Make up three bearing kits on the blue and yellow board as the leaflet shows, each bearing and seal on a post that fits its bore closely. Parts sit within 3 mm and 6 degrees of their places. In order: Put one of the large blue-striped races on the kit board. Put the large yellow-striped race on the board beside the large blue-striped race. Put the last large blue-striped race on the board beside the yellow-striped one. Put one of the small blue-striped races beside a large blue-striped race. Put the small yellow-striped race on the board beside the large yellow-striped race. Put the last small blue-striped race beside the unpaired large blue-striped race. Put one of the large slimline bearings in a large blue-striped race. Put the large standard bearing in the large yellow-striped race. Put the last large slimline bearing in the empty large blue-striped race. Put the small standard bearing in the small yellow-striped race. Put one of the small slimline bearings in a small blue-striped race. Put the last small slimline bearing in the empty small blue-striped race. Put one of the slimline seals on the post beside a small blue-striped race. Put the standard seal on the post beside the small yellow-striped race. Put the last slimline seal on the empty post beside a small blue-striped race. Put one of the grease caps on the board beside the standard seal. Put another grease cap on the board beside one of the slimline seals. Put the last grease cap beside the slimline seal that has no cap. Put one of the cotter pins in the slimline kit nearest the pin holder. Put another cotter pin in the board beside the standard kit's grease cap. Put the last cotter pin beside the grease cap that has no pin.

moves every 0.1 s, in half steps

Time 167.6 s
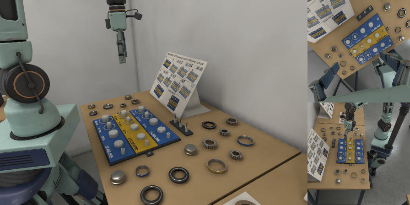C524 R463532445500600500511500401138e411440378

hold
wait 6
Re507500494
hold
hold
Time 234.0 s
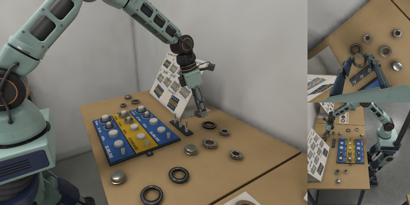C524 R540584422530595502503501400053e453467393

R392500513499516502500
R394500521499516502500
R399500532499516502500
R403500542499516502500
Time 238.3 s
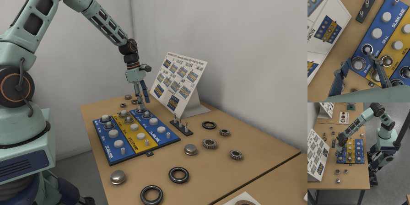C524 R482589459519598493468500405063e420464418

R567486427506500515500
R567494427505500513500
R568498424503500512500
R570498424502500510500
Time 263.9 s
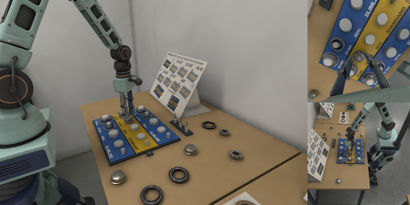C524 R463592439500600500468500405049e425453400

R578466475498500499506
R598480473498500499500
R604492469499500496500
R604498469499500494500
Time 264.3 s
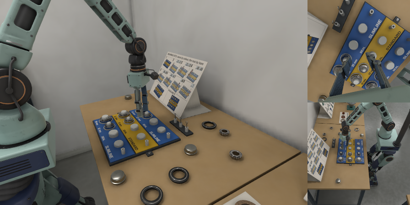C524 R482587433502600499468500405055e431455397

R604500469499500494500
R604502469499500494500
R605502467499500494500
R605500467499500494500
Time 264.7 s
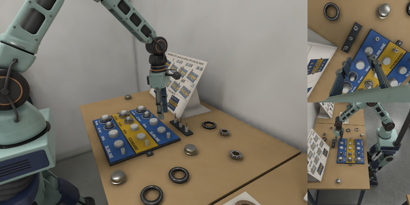C524 R505587426505600498468500405055e442461397

R606500469499500494500
R604500469499500494500
R604500469498500492500
R604500469
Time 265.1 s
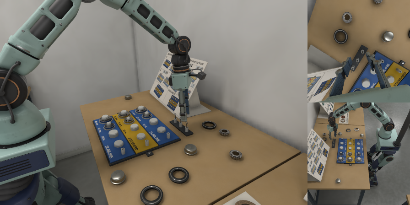C524 R529587419509600497468500405055e454470396

R602500470499500494500
R604502469499500494500
R604506471499500494500
R604514469499500494500
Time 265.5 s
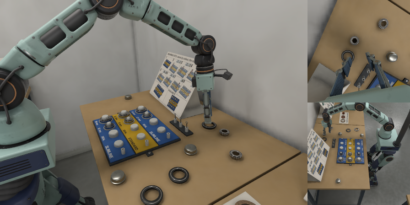C524 R551588412511599495468499405055e466483393

R594524472
R566532482501500496500
R535538492
R512526499
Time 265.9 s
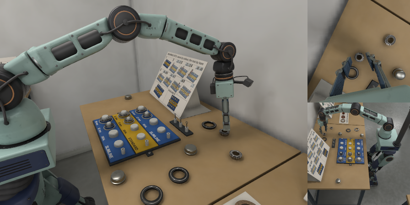C524 R566594408513599495468500405055e476499390

R504512501
R502504500500500498500
R500504500
hold
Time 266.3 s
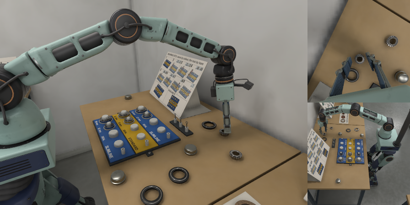C524 R567596408514599495468500405055e476500390

hold
hold
R498508500
R498516500
R498522500
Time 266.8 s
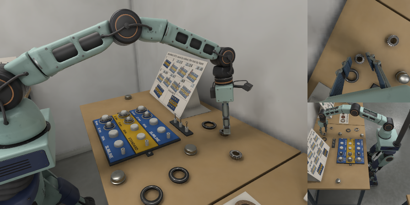C524 R566598408514599495468500405055e476500391

R500520500
R500512500
R500504500
hold
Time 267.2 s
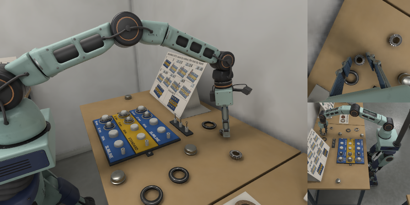C524 R566601408514599495468500405055e477502391

hold
R502500500500500500478
hold
hold
hold
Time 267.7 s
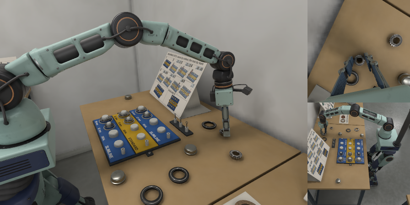C524 R567601408514599495468500405041e477502391

hold
hold
hold
R498500500500500500490
hold
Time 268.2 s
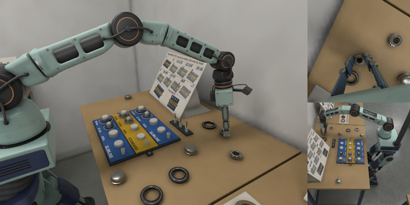C524 R566601408514599495468500405040e477502391

R500500500
hold
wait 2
R498478500
R492452502
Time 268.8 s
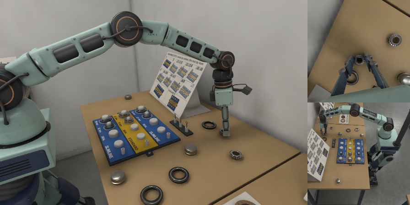C524 R566600408514599495468500405040e476501391

R472432511
R445430519
R422446527
R407468532
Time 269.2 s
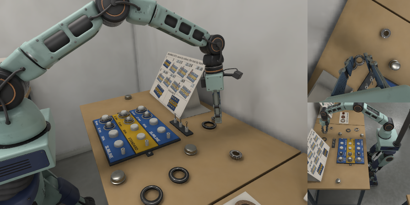C524 R555586412515599496468501405040e467483393

R404488537
R403494542
R401498544
R403498543
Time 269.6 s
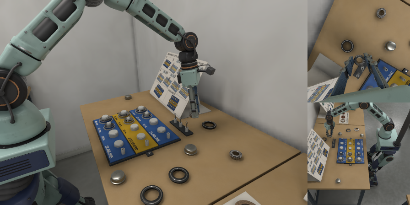C524 R534584420515599495468500405040e453470397

R406500545
R408500546
R409500550
R408498553
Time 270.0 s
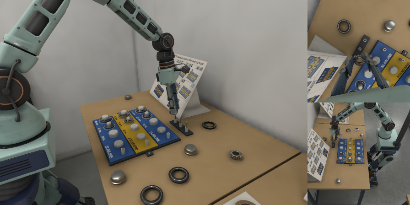C524 R513584431515599495468500405040e441463402

R410500554
R409500557
R413504556
R418508554
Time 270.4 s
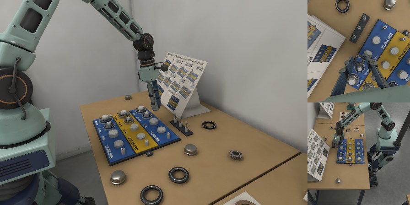C524 R493585443514599495468500405040e430459406

R440516541
R465520525
R484518512
R495510505
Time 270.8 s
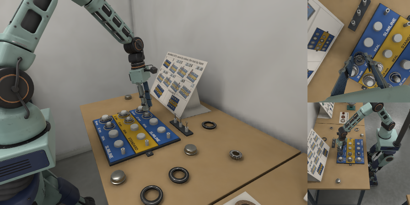C524 R484588449514599495468499405040e426460410

R500504500
hold
R500500500
hold
hold
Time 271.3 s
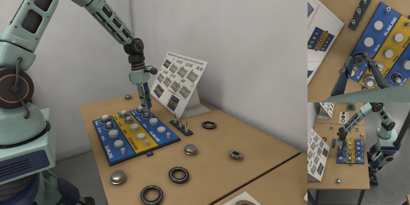C524 R484589449514599495468500405040e426460410

hold
R500504500
R500508500
R500512500
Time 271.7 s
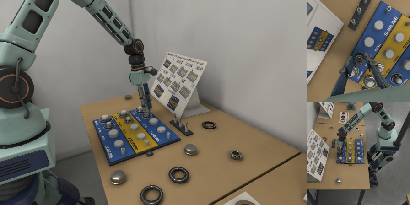C524 R484590449514599495468500405040e427461410

R498516500
R498522500
R500526500
R500522500
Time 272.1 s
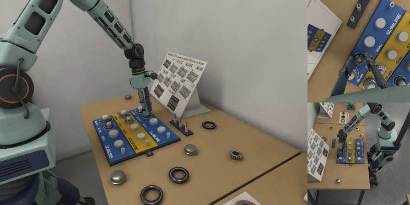C524 R484595449514599495468499405040e428463413

R500514500
R500506502
hold
hold
R500500500500500500510
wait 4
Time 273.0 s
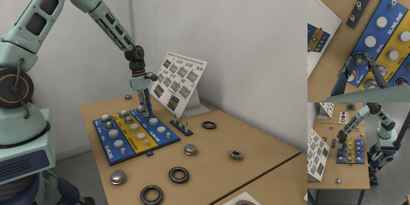C524 R484597449514599495468500405040e429464413

hold
hold
hold
R500496500
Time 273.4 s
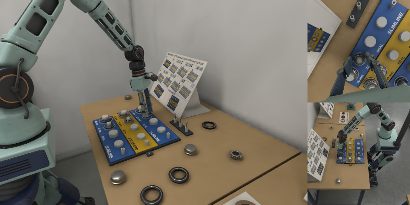C524 R484597449514599495468500405050e429464413

R503480495
R510464483
R528462454500500502500
R545470428501500504505
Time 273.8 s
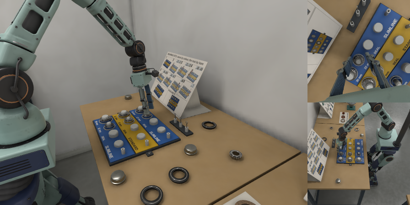C524 R487590445514599495468500405050e428460409

R557482412
R563492411501500504500
R566498414501500504500
R570500414501500504500
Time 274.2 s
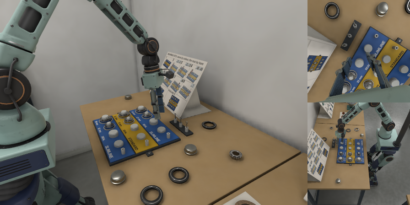C524 R500588426511599496468500405055e437458398

R568500416501500504500
R573500417501500504500
R576500420501500504500
R579500424501500504500
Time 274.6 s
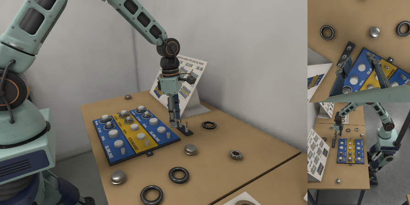C524 R516588408507600498468500405055e447461390

R579500428501500504500
R582502429501502504500
R584502431501500504500
R587500432501500504500
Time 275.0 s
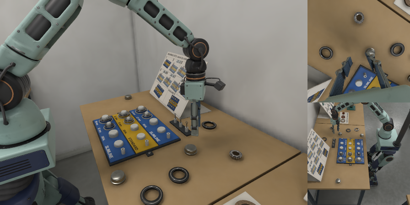C524 R534588392503600499468500405055e460469382

R589502434
R590506438502500501500
R589514444502500501500
R586524449500500502500
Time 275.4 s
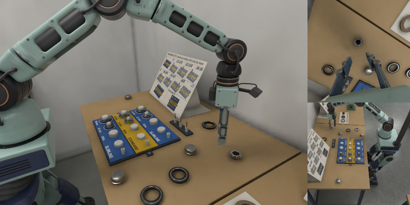C524 R554589378500600500468500405055e473485374

R562534465
R533536482
R513524495
R504512501
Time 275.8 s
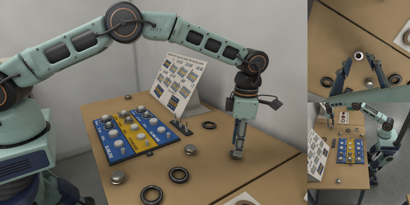C524 R563596373499600500468500405055e480498371

R500506502
hold
hold
R500500500
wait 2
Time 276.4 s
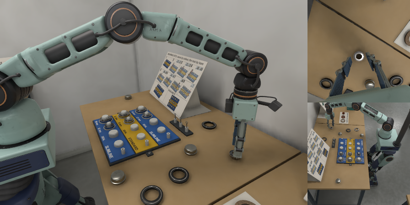C524 R563597373500600500468500405055e480498371

R500508500
R500518498
R500522498
R500518500
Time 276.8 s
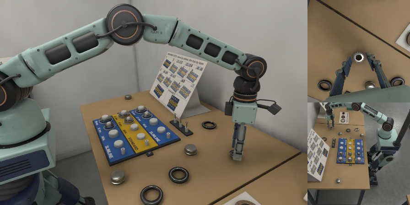C524 R563600373500600500468500405055e480499371

R500512500
R500506500
hold
hold
R500500500500500500478
